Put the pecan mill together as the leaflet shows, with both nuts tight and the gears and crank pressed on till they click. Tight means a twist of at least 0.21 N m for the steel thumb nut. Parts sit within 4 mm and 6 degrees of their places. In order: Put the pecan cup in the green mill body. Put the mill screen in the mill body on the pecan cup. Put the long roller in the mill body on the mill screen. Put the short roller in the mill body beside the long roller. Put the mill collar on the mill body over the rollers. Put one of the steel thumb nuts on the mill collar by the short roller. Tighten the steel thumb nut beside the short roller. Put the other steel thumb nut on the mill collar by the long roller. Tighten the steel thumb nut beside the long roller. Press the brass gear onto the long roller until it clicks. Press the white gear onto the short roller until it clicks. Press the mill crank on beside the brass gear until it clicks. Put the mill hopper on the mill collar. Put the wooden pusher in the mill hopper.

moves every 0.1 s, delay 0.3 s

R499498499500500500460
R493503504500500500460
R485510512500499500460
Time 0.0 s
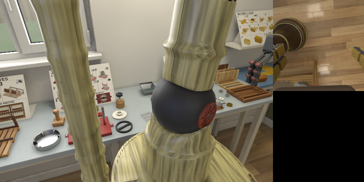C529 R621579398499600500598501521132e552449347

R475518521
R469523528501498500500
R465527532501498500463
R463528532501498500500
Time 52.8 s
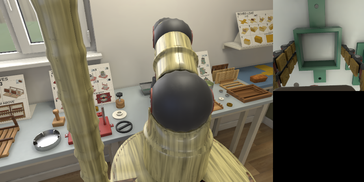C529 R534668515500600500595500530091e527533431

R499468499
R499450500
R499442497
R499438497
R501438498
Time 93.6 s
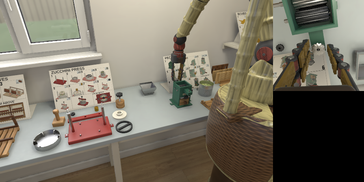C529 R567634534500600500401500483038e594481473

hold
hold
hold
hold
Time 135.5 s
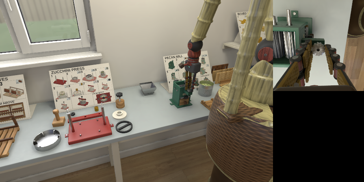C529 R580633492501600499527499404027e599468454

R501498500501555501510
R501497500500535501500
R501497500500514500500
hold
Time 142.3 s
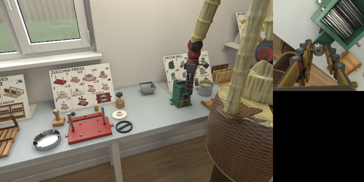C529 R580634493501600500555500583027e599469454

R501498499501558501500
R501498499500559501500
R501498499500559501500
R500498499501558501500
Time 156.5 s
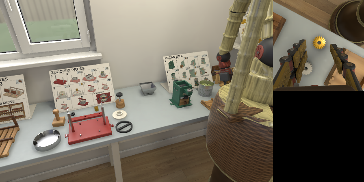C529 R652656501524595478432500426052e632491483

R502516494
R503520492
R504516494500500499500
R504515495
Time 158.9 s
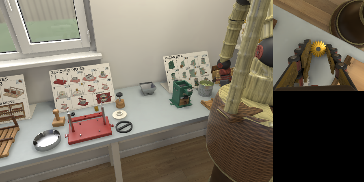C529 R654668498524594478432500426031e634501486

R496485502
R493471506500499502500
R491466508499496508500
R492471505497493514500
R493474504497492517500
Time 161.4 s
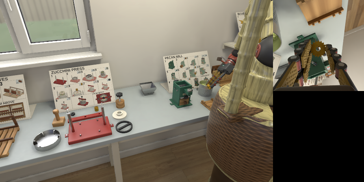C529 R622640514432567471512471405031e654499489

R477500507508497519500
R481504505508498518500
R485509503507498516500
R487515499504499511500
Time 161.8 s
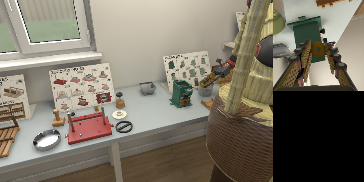C529 R613640517419550471525485404031e655510494

R488518497502500505500
R492512496
R496503498501500500500
hold
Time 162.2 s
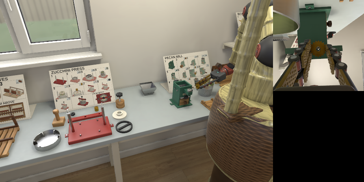C529 R606644519410534471530499405031e656524498

hold
R498491499500500501500
R495485498500500502500
R492485497
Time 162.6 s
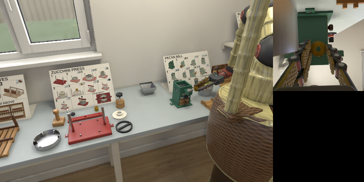C529 R604648518410533472530500405031e655527499

R490491496499500501500
R489495496499500501500
R489498496
R490498496
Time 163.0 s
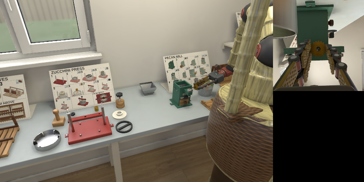C529 R603644518409532472530501404031e654524499

R490498496
R492498496
R494498497
hold
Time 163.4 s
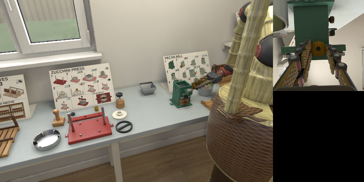C529 R599643517409531472530500405031e651523499

R498498499
R499499499
R499499498
hold
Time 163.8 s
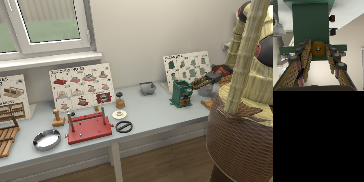C529 R596643516409531472530500404031e650523499

R499498497
R499497498
R499497499
R497498499
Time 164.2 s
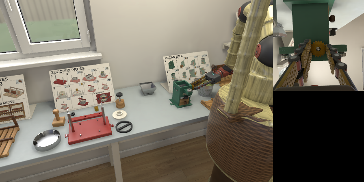C529 R596643516409531472530500404031e650523499

R496499499
hold
R496498498
hold
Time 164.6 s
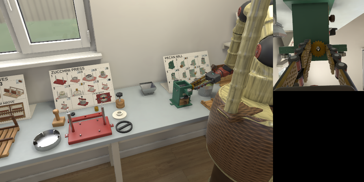C529 R596643516409531472530500405031e650522499

hold
R499499499
R502499499
R501499499
R499498499
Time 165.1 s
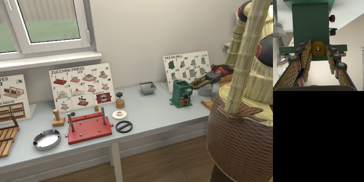C529 R596643516409531472530500405031e649522499

hold
hold
R499499499
hold
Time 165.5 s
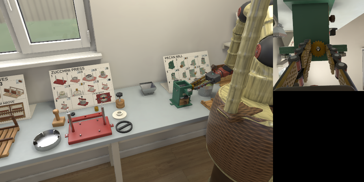C529 R596643516409531472530500405031e650523499

R499499498
hold
R499498497
R499497498
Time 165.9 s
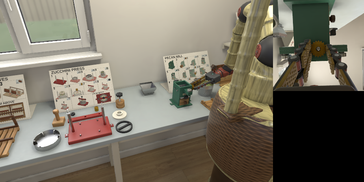C529 R596643516409531472530500405031e650523499

hold
hold
R498498500
hold
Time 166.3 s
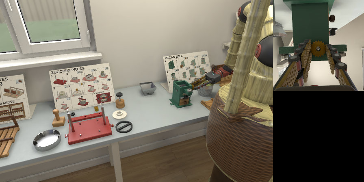C529 R596643516409531472530500404031e650523499

R497499498
R496499497
hold
hold
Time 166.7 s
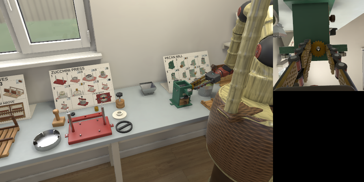C529 R596643516409531472530500405031e650523499

R499499498
R502499499
hold
R500498499
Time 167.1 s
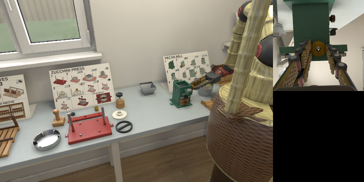C529 R596643516409531472530500404031e650522499

R498498498
hold
R499498498
R499499498
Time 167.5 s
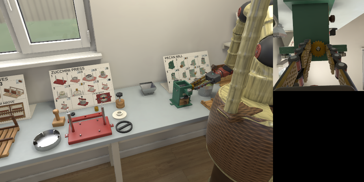C529 R596643516409531472530500405031e650523499

R499500499
hold
R499498500
R499497500
R499497500
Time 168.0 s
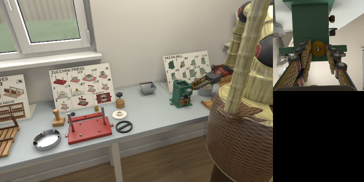C529 R596643516409531472530500404031e650523499

R499496499
R499496498
R499497497
R499499497
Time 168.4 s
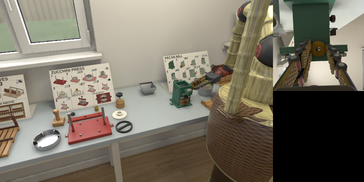C529 R596643516409531472530500405031e650523499

hold
R497500498
R496499498
hold
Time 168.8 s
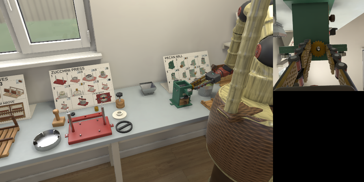C529 R596643516409531472530500404031e650522499

hold
R499499499
R502499499
R501498499
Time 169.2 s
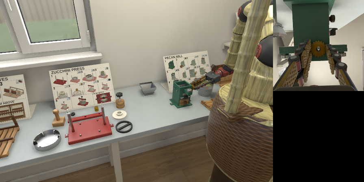C529 R596643516409531472530500404031e650522499

R499497499
R498497500
R498498500
R498499500
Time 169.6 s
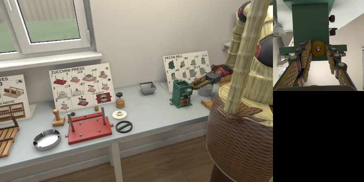C529 R596643516409531472530500404031e650523499

R499500499
R499501498
R499500497
R500498496
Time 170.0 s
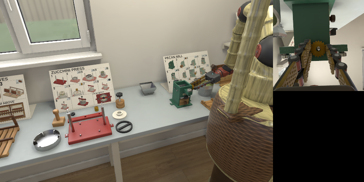C529 R596643516409531472530500405031e650523499

R500497496
R499496497
R499496499
R498496500
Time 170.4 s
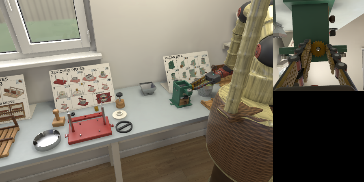C529 R596643515409531472530500404031e650523499

R498497501
R498498501
R498500500
R497500498
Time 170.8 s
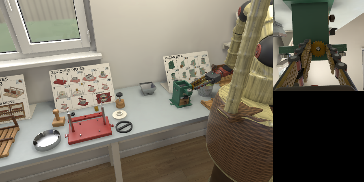C529 R596643516409531472530500404031e650522499

R496499497
hold
hold
R498499498
